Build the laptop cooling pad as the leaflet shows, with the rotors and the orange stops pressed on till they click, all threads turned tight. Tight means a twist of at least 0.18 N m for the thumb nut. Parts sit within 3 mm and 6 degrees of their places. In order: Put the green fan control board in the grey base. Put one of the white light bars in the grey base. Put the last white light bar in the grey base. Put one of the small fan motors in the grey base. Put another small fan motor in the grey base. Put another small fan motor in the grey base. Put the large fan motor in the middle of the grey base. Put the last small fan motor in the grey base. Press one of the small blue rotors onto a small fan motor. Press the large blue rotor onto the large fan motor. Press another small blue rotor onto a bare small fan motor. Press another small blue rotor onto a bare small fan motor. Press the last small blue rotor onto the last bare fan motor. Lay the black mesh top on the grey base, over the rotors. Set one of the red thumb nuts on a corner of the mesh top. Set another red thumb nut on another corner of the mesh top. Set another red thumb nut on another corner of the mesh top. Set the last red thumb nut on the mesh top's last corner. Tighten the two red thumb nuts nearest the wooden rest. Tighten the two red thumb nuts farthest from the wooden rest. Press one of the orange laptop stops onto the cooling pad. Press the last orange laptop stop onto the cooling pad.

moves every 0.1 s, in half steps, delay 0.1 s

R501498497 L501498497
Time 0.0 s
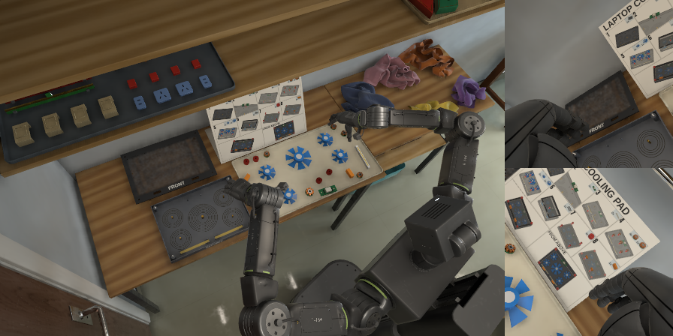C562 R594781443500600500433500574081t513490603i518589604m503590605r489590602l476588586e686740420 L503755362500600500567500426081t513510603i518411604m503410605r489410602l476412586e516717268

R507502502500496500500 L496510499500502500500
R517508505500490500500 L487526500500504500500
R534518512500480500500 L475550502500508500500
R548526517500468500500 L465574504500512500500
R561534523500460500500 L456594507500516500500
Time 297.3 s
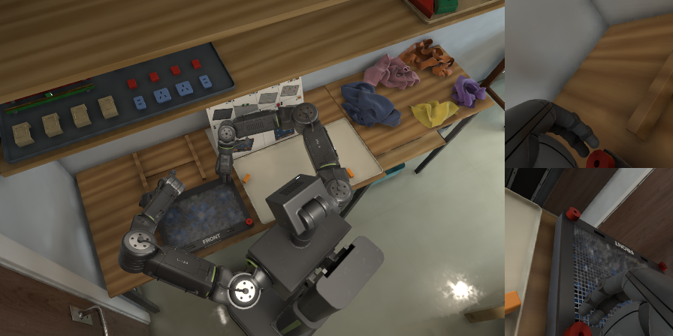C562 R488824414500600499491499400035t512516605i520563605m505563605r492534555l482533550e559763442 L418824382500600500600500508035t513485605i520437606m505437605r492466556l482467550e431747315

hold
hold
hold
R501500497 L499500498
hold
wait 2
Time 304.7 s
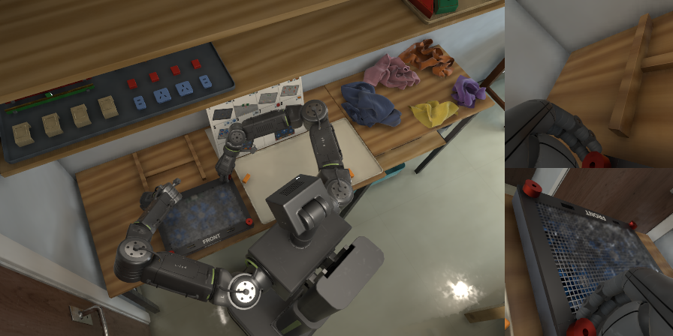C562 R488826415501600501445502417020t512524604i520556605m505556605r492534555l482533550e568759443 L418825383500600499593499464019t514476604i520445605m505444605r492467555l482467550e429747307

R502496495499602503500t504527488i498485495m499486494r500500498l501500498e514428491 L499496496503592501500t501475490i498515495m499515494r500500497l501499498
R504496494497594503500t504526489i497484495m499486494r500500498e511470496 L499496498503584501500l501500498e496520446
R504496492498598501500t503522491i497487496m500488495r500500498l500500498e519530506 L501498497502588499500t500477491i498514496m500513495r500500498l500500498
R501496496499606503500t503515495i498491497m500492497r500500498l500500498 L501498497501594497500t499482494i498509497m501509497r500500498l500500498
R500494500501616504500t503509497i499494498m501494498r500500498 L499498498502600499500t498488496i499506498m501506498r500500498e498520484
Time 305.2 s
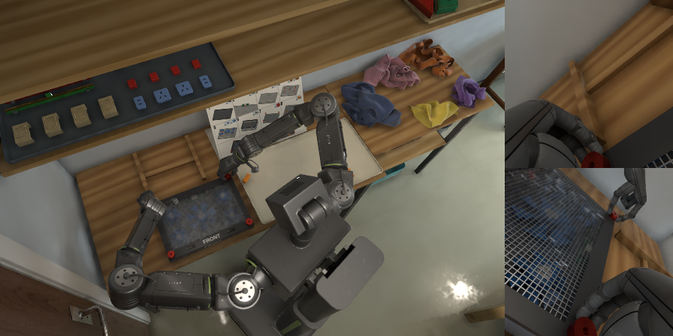C562 R488826414502600501402502478017t511526604i520556605m504555605r492534551l483533547e574750443 L418826382500600499549499413016t515475604i520447605m504445604r492467551l483467546e426752292

R498494501501620504500t503505499i500496499m501496499r500500498l500500498 L497496499503600501500t497494498i499504499m501504499r500500498l500499498
R498496501501622504500t502504499m501497499r500500498l500501498e430520495 L497498499502604499500t497496499i500503499m500503499r500499498
R497496499501624502500t501507498i499495499m500496499r500501498e391478479 L497496499504608499500t497497499m500502499r500499499
R497496499502628499500t502511497i499494498m500495498e367434464 L500496500503614497500t497495499m500503499r500499500
R499498498504630499500t502514496i499493498m499493497l500501499e346396435 L500498500503614497500t497492498i499504499m500504499r500499500l500499500
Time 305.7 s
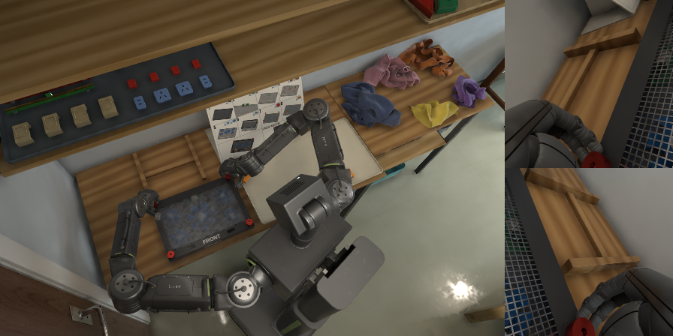C562 R488826414500600499420501560019t512524604i520556605m506555605r492534548l482534544e566757443 L417825382499600498476498403019t514477604i520446605m505445605r492466548l482466544e426759292

R501496502503630497500t503515495i499492498r499501499e348382411 L502498499503614497500t498489497i499506499m500505498r500499499
R503496501503628497500t504516495m500492497e363394398 L503496501503614497500t498488497m500506498l500499499
R501494502504600499500t505517494i498491497m500492497l500501500e403430417 L504496501501588497500i499507498r500499499
R501494502504560499500t504517495i498492498 L505496502499552498500t498491497m500506498
Rt504516495i499492498m500493498 Lt498493498i499505499m500504499
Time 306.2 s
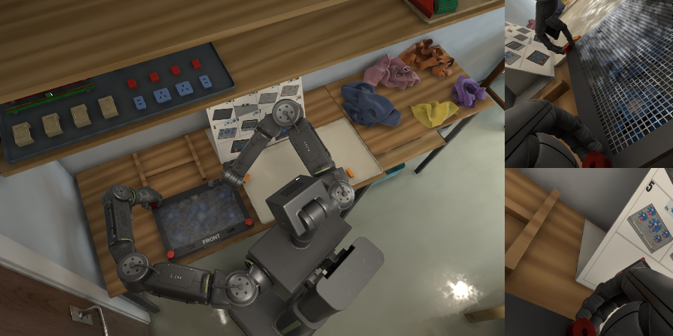C562 R488826414500600499497501600018t512524604i520555605m505554605r491536547l482535543e537737427 L417825382500600501414500450018t514476604i520446606m506445605r492465548l482465543e427767307

Lt498494498i499504499
Rt503514496i499492498m500494498 Li499503499
Rt503512497i499494498m500495498 Lt498494499i499502499m500502499r499500501l500501501
Rt502509498i499495499m500496499 Lt498495500i500501500l500501502
Rt502507498i499496499m500497499 Lt498494499r500500502
R504496501t502506499i499497499m500498499
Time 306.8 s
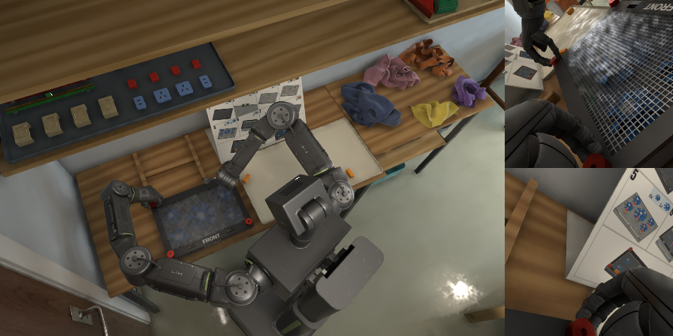C562 R487825414500600500508500600019t513524604i520555605m505555606r491536547l482535543e535736425 L417825382500600500409500458019t513478605i520447606m506445605r491465549l481466544e428767310

R504494501t502504499i499498499r500500501l500499501 Lt498495499m500501500
Rm500498499 Ll501500501
Rt502506498i500497499r500500502l501499502 Lt499497499r500501501l501501501
Rt502510498i500495499m499497499r500500501l501500501 Li500501500r500501502l501501502
Rt502514496i499493498m499495498l501500500 Lt499497499m500501500r500501502
Rt502515495i499492498m500494497r500500499l500501499 Lr500500502l500500502
Rt501510498i499495499m500497499l500500499 Lt500498500r500500501l500500501
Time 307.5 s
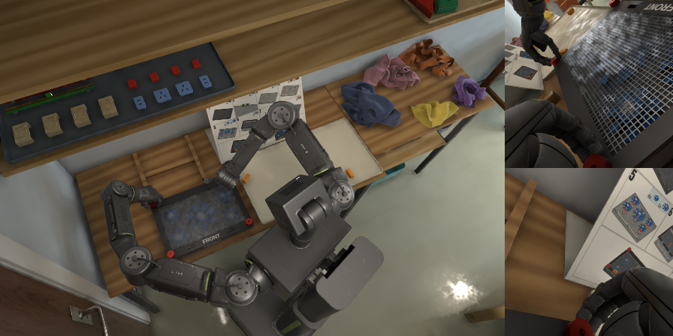C562 R488825414500600500508500600018t513524604i520555605m505554605r491536549l482535544e535735425 L417825382500600500409500458020t513478605i520447606m506445606r492466552l482467547e428767310

R503496501500498500500t500502500i500499500m500499500r500501500l500500501e495490491 L502498499500498500500t500499500i500500499m500500499r500500499l500500499
R503494501500494500500t500499500i500501500m500501500r500500501e495480487 L502496499500494500500t500501500i500499500m500499500
R504494499500484500500t500498500i500502500m500502500l500500501e499472485 L502494499500484500500t500501500i500498500m500498500
R504492499500466500500t500498500i500503500m500503500 L504492499500466500500t500502500i500497500m500498500
R502494499500432500500t500498500i500503500m500504500 L504494499500436500500t500503500i500497500m500497500
R502496499500400500500t500495500i500506500m500508500r500499501l500500501 L502496499500410500500t500506500i500491500m500493500r500500501l500500501e489478421
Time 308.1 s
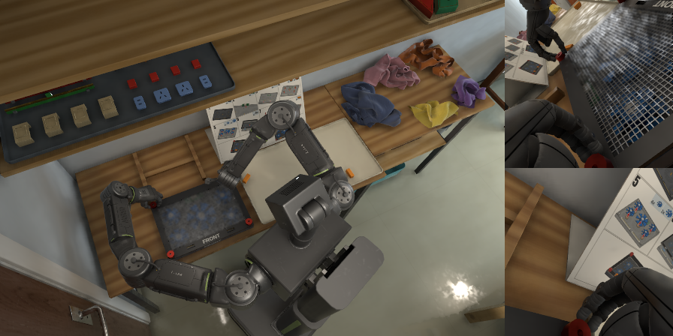C562 R488824414500600500499500600023t513521605i520557605m505556605r491536549l481535545e535731423 L417825382500600500413500450023t513480605i520445606m506443605r492466551l482467546e427767308

R504498499500380500500t500495500i500504500r500498503l501499502e595522566 L502496499500394500500t499504500m500494500r500500502
R505498496498374501500m500504500l500499502e627562589 L504496499500388500500r500500503l500501502
R506500498499372503500i500501500r500499503e647592595 L504496499503388501500i500499500r500500502l500501502
R505500502499374503500l500500501e645596574 L504498501503388501500r500500502
R504498505501378504500r500500502l501500501e625580549 L506498498504394501500l500500501e505448483
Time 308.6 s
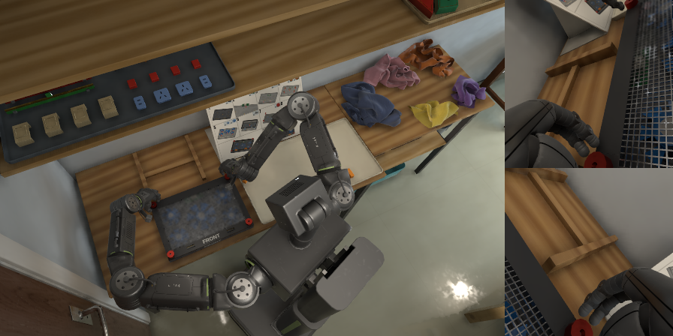C562 R488824414502600499427502568034t513516605i520563605m505563605r491533552l481534547e555737436 L417825382499600498470498405036t512485605i520436606m506437605r492466554l482467548e426759293

R503498503501384504500r500500502l501500501e595558528 L506496498504400499500l500500501e501480491
R503500501499394503500l500500501e558530514 L504496501504408499500r500500501
R500498500497404503500l500500501 L501496502503414501500
R499498503497412503500l500500501e501488497 L499496503503420501500
R497496503499414504500e504528505 L498496501503420501500
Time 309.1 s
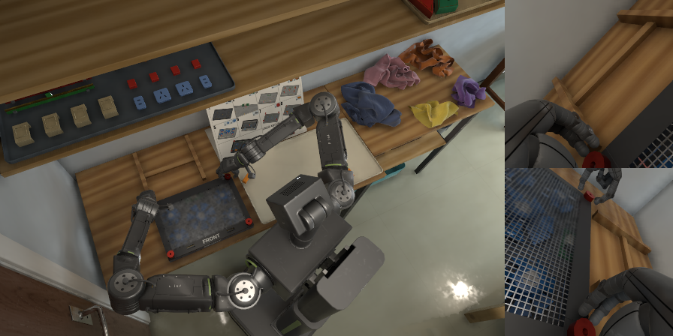C562 R489825414502600501400502491035t513516605i520563605m505563605r491533555l482534548e573747442 L418825382500600499540499408036t512485605i520437606m506437605r492466555l482468549e426753290

R497496503499412504500 L500498500501418502500
R501498502499404503500l500500501 L502498499501414502500
R502498499498390501500 L502498499498404501500e505500575
R501498497498380501500 L502498499500394500500e512482595
R501498496496374501500l501499500 L502500499498388501500e524456610
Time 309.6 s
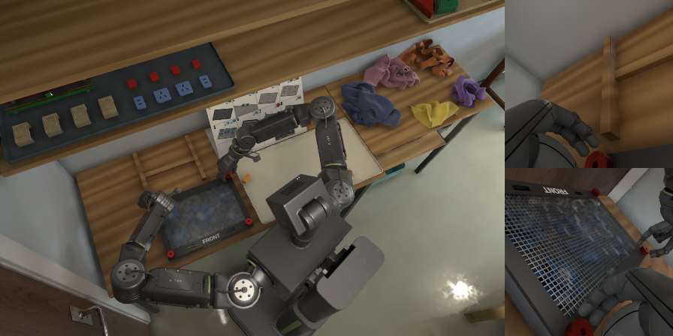C562 R488824415501600502428502430035t513516605i520563605m505563605r491533555l482534550e572756443 L417824382500600500586500448036t512485605i520437606m506437605r492466555l482468550e426755299

R501498496496384501500e414526485 L502500499499398503500e533448611
R501498497498420501500 L501496497497430503500
hold
L501496497498488501500
hold
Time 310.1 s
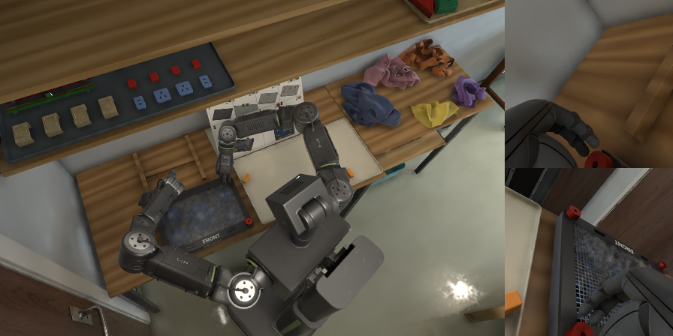C562 R488824415499600499490499400035t513516605i520563605m505563605r492533555l482533550e559762442 L417824382500600500600500508036t512485605i520437606m506436605r492466555l482468550e431747316

hold
hold
hold
hold
R499500498
hold
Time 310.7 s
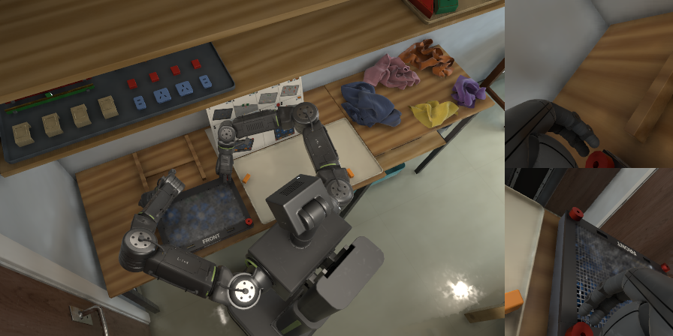C562 R488824415500600500492500400035t513516605i520563605m505563605r492533555l482533550e559762442 L417824382500600500600500509036t512485605i520437606m506436605r492466555l482468550e431747317

hold
R501500497
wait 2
R502502499500502500500t500502500i500499500m500499500 L502502499500502500500t500498500i499502500m500501500e503496508
R501504497500506500500t500506500i500495500m500495500 L500504500500506500500t500494500i499506500m500505500e503490503
R501504497500516500500 L500504500500514500500i500506500e501490497
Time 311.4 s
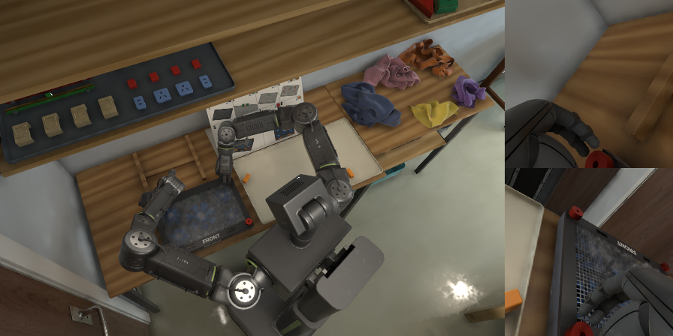C562 R488825414500600500491500400033t513517605i520562605m505563605r492533555l482533550e558762442 L417825382500600500600500508034t512484605i520438606m506437605r492466555l482468550e431747317

R501502497500530500500t500505500i500495500m500495500 L501500497500528500500t500494500i500506500m500505500
R502500499500562500500t500502500 L501498497500556500500t500498500i500502500
R502498499500594500500t500510497i499496499m500496498e565478511 L501498497502584499500t501490497i499506498m499505498r500500499
R502498499500616500500t502525491i498488497m500489496r500501498l500500498 L503500497502604499500t502478492i499512496m499510496r500500497l501499498e475532403
R501496497499624503500t504535483i498483494m500483493r500500497 L503498497502610499500t503475490i498513496m499512495e476544394
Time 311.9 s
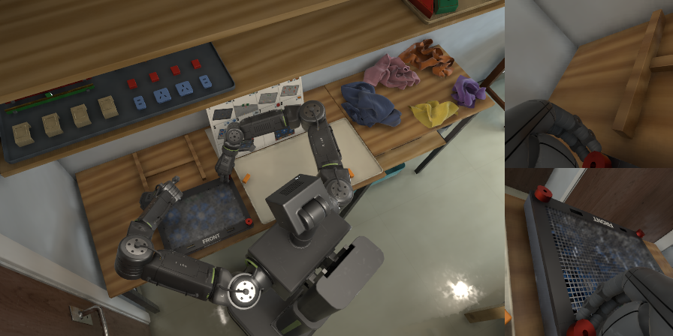C562 R488826415501600501452501412019t513524604i520556605m505557605r492533555l482533550e565761443 L417825383500600500596500472019t513476604i520445605m505443605r492466555l482468549e430745311

R501496497499614503500t505534483i498482493m499482492l501500498 L499496496502602499500t502474488i498514495m500514494
R501496497499602503500t504532484r500500498l501500498e514430491 L499496496503590501500t502475489r500500498l500500498
R502496495498592501500t503528487i498486495m499484493r500500498e514474497 L499496498503584501500t501476490i498515495r500500498e495516451
R504496494498598501500t502522491i498489497m501488496r500500498l500500498e523536507 L501498497500588500500t500477491i498514496m500513495r500500498l500500498e498514463
R503496497499608503500t501516495i499492498m501491497r500500498l500500498 L501498497499596498500t499483494i499510497m500509497r500500498l500499498
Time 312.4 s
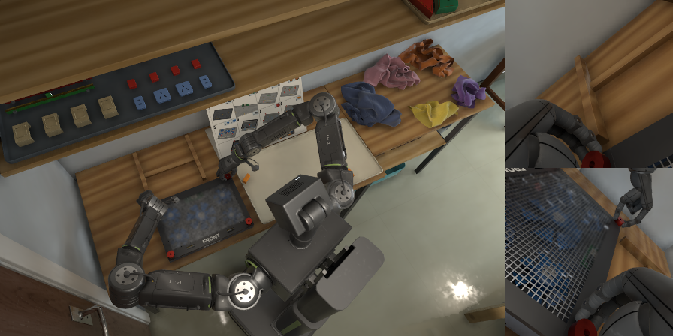C562 R488826414502600501404502472016t513526604i520554605m504556605r492533551l483533546e572748442 L417825382500600499555499416016t515474604i520446605m505444604r492466551l482467546e426751294

R500496500501616504500t501510497i499495499m500494498r500500498 L499496498502600499500t498486496i499508498m500507498r500500498e498524482
R499496503502620506500t501505499i499497499m500495498r500501498l500501498 L497496499502602499500t498491497i499506498m500505498r499500498l500499498
R498496501501622504500t501503499i499498499m500496499e428518493 L497498499504604499500t498494498i499504499m500504499r499499498
R498496501501626502500t501503499m500497499e391476479 L498498501504608499500t498496499i499503499m500503499
R500498500502628499500t500505498i499497499m500495498r500501500l500501500e363434461 L500496500504612499500t498495499i499504499m500504499r500499499
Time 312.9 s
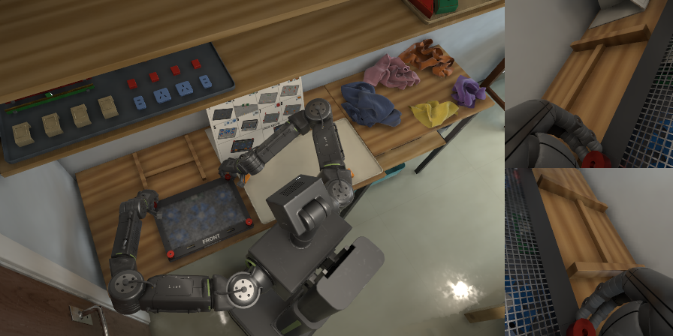C562 R488825414500600499415501553019t513524604i520555605m505557605r492534549l482534544e570758443 L417825382499600498484498401018t514475604i520445605m505443605r491465548l482466543e426757291

R500498500502628499500t501511497i499495499m500493497e350398436 L502496499503614497500t498489497i499507498m500507498
R501496502504628499500t502518494i499491497m499490496r500501500e351384412 L503498501503614497500t498486496i499508498r500499499
R503496503503628497500t503524491i498488496m499487495r500501499e362394396 L503498501501614497500t498487496
R503494503503600497500e403428415 L504496501501588497500t498489496i499507498
R504494501504560499500t503523491i498490497l500501499 L504496501499552498500t498491497i499506498m500505498
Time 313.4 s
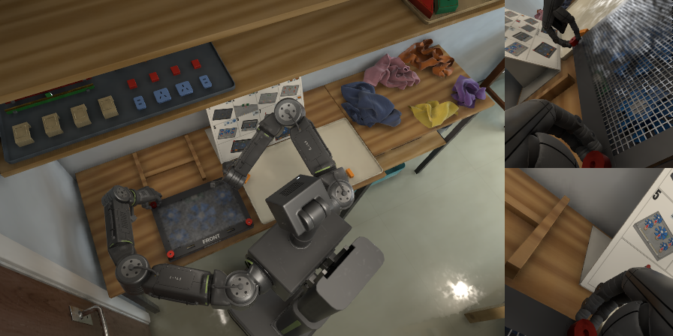C562 R487826414500600499491501600017t513525604i520554604m505555604r492535548l482535544e541740431 L417825382499600500417499445018t513475604i520445605m506444605r491464547l482465543e426766304

R504494501t502521492i499491497m500489496r499501499 Lt498492498i499505499
R504496501502508499500t502519494i499492498m500491497
Rt501516495i499494498m500492497 Lt499489497i499506499m499506498
Rt501512497i499496499m500494498 L504498499500500500500t499490497
Rt500507498i499498499m500496498 Lt499493498i499503499m500504499
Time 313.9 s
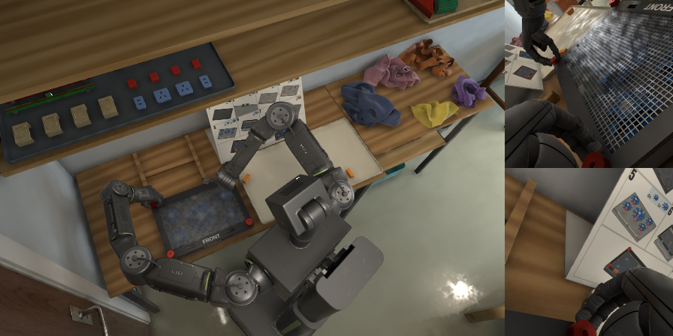C562 R487825414500600500509500600018t513525604i520554605m505556605r491536547l482536543e534735424 L417825382500600500409500458018t512475604i520446605m505444605r491464547l482465543e428767311

R503496501500498500500t500502500i500499500m500499500e499492496 L503496501500498500500t500499500i500501500m501501500
R502494499500492500500t500500499i500501500m500501500e499482490 L503494501500492500500t500501500i500499500m501499500
R504492499500482500500t500499500m500501500e502472487 L503494501500482500500t500501500i500498500m500498500
R504492499500464500500t500499500i500502500m500502500e513472495 L504492499500466500500t500502500i500498500m500498500
R504494501500432500500t500498500i500503500m500503500 L504494499500438500500t500502500i500497500m500497500
R502498499500400500500t500493500i500507500m500507500r500500501l500500501e562492538 L502496499501412502500t500507500i500493500m500494500r500500501l500500501e489480421
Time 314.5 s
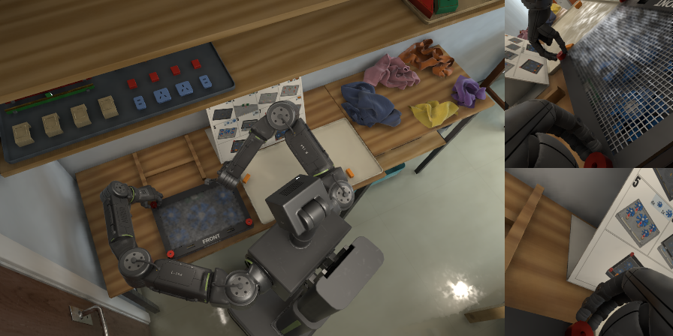C562 R487825414500600500499500600022t513522605i520556605m505557605r491536547l482536543e535731423 L417825382500600500414500449023t512478605i520444606m506442605r491464547l482465543e427767308

R504500499498380501500t500493500m500505500r500498505l501498504e596524568 L502496499501394502500t500506500m500496500r500503503l500501503
R503500497498374501500t499495500r500499503l500499503e627560591 L504496499500388500500r500502505
R506498498498372501500t499498500r500499505l501498504e644588592 L504496499502386499500r500501503l501501505
R504498501501374502500r500499504l500499503e645596576 L504498501502388499500r500500502
R503498503501376504500t500501500e630586552 L506498500504392499500r500500502e503446484
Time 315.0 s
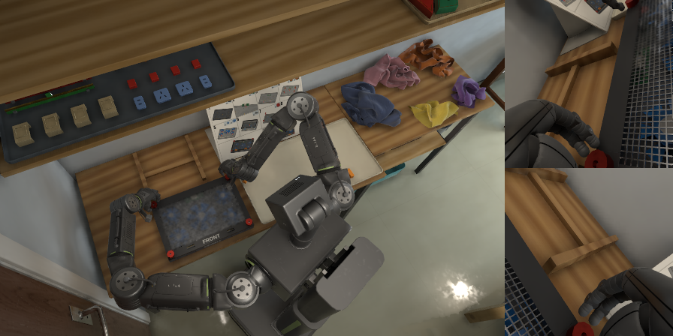C562 R487825414502600499427502568035t513515605i520563605m505563605r491535551l482534547e554737436 L417825382499600498470498405035t512484605i520437606m506437605r492466551l482467547e426760293

R504500505499382504500e597558530 L506496500504398499500e503478490
R503498503499392504500r500500501l501500501e559520511 L504496499504408501500r500500502l500500501
R501498502497404503500 L500496500503416501500r500500502
R499496503499414503500e499484496 L498496501503422501500
R495496504499416504500l500500501e506526506 L498498501503422501500r500500501
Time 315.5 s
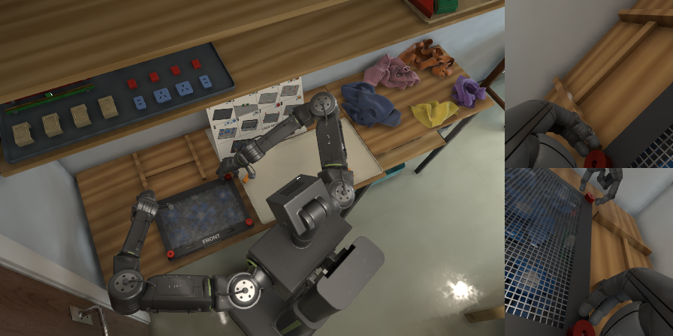C562 R488825414502600501400502490035t513516605i520563605m505563605r491534555l482533549e572746442 L417825382501600499540499408035t512484605i520437606m506437605r492466554l482467550e426754290

R497496503499414504500e509574514 L501498502501420502500
R500498500497408503500 L503498501501416502500
R504498499498394501500 L503498501498406501500e504500571
R503498497498382501500 L502500499498398501500e511482587
R501498497498374501500e423546491 L502500499498390501500e522458607
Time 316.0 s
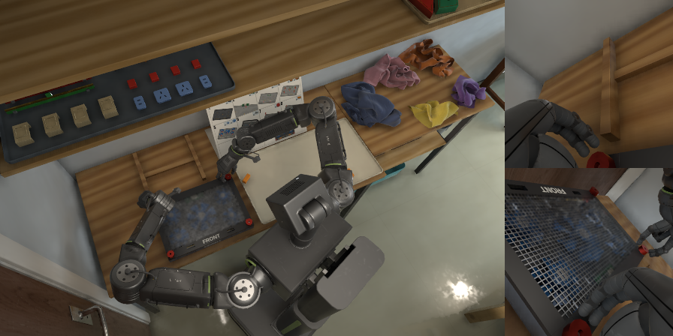C562 R488825415501600501427501432035t513516605i520563605m505563605r491534555l482533550e572757444 L417824382501600500585500448035t512484605i520437606m506437605r492466555l482467550e426755298

R499498498496382501500e413524486 L501498497499396503500e532446610
R501496497498418501500 L501494497499426503500
R501498496500456500500
L503496497498486501500
R501498497
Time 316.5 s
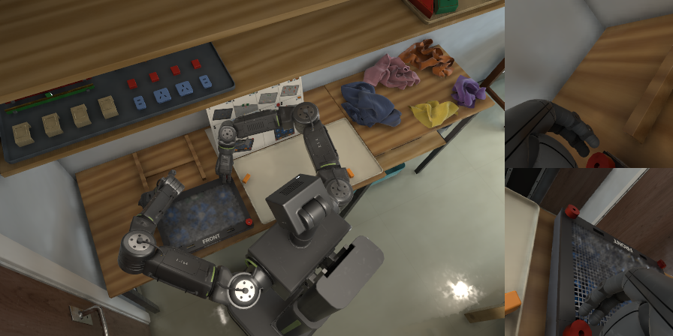C562 R488824414500600499490499401035t513516605i520563605m505563605r491534555l482533550e559762442 L417824382500600501600500507035t512484605i520437606m506437605r492466555l482467550e431747315

R502498499500500500500 L502500499
hold
Rt500501500m500499500 Lt500499500i500502500m499501500
R502502499500502500500t500505500i500496500m500495500 L502502499t500495500i500506500m499505500e503496508
R504504499502504499500 L501504502500504500500m500505500e506490511
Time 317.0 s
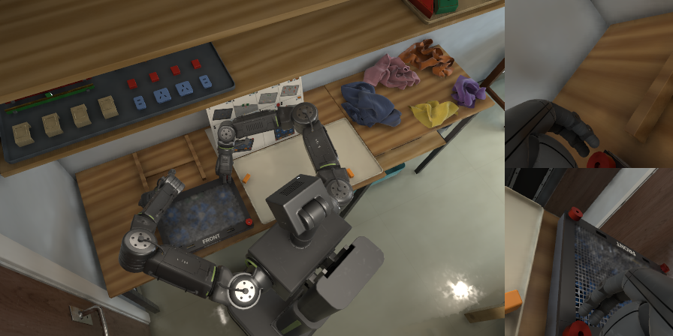C562 R488824414500600499491499400034t513516605i520563605m505563605r491534555l482533550e558762442 L417824382500600500600500509035t512484605i520437606m506437605r492466555l482467550e431747316

R504506499502512499500t500505500i500496500m500495500 L501506504500512500500t500495500i500506500m500505500
R502504499502522499500t500505500i500496500m500495500 L501504502500522500500t500496500m500505500
R502500499500550500500i500496500 L502500499500546500500t500495499i499504499m500503499
R502500499500582500500t500505499i500499500m500497499e559484511 L501498496500574500500t502483495i498510497m500508497r500500498l500500498
R502498499501610502500t502519493i499492497m500490495r500500498l500500498 L503498497500596500500t503473489i498514495m500512494e477520415
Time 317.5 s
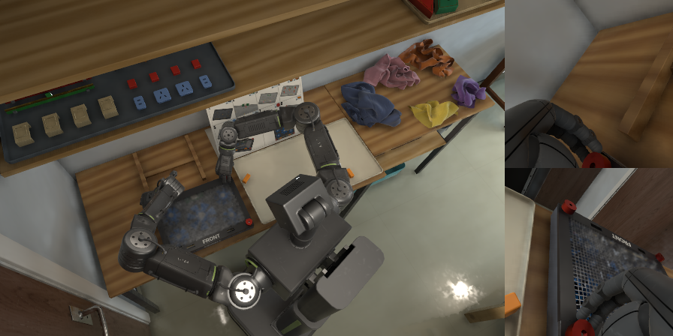C562 R488825414500600500478500402021t513523605i520557605m505557606r491534555l482533550e561762442 L417825383500600500600500496021t513478605i520444606m505444605r492466555l482467550e431746315

R502498499501622502500t504531486i498486495m499485492l501500498e563444505 L503498497500608500500t502475490r500500497l501500498e474542397
R501496497499618503500t504527488m499486494r500500497 L501498497502604499500t501474490i498515495m499513495l501500498
R501496496499606503500t504526489i498486496l501500498 L499496498503594501500t501477491i497514495m499513495r500500498
R502496495497592503500t504525490r500500498e507440491 L499496498503584501500t501480493i498512496m500511496r500500498l500500498
R504496492498592501500t504522491i497488496m501490496r500500498l500500498e515502501 L499498498500584500500t500484495i498509498m501508498r500500498l500500498e497514455
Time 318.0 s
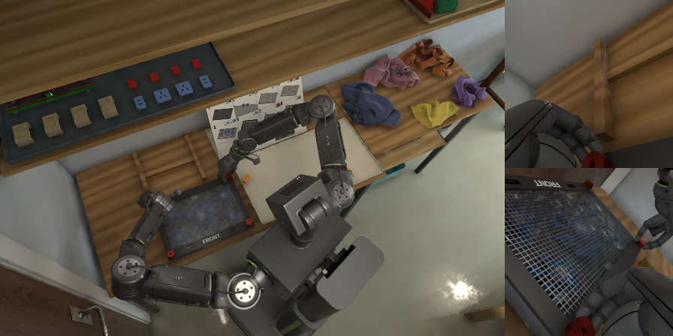C562 R488826415501600501414502449016t512526604i521556605m504554604r491534553l483533548e572750443 L418826383500600499573499432017t513475604i520446605m504445605r492467552l483467547e427751298

R502498495498600501500t503517494i498491498m501493498r500500498l500500498e520556510 L501498497499590498500t499489496i499507498m501505498r500500498
R499496498501612502500t503510497i498495499m501496499r500500498 L499498498501598497500t498494498i499504499m501503499r500500498l500499498
R498496501501618504500t504507498i499496499m501496499r500501498l500501498 L499498498502600499500t498496499i499503499m501502499r500499498e497536484
R496496501501622504500t503504499i499498499m501498499r500501498e444536498 L497498499504602501500t499497499m500504499r500499499
R497496499501624504500t502504499e411498489 L497498499504606499500t500491498i499506498m500506498r500498500
